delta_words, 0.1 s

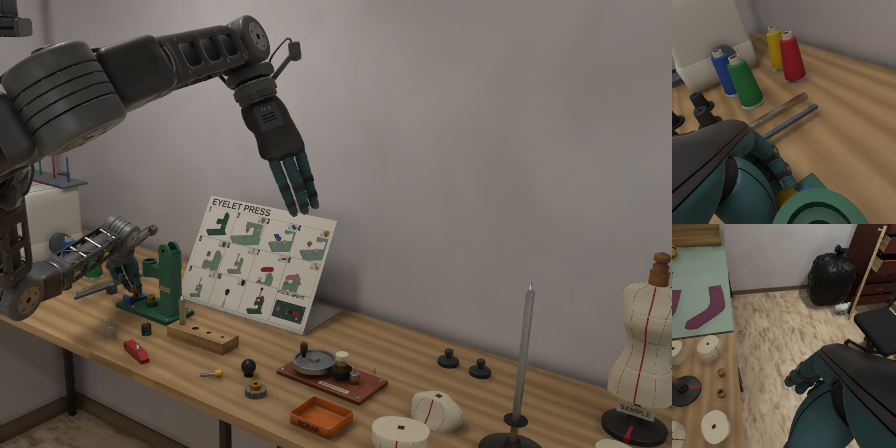R -50 258 1095, 22 88 42, 35 33 -88, 96, tips 15 -12 123, 21 106 124, 4 106 125, -13 107 122. L -517 735 1820, 28 95 12, 66 -10 -75, 23, tips 15 -26 125, 24 -64 126, 7 -65 126, -10 -40 66. Base. Camera 784, 1 28 96, 100 -3 0

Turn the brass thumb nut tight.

R right 0 L right 1 down 1 cw 23 close 17t501485496i499508498m499508497r500500497 B500500500
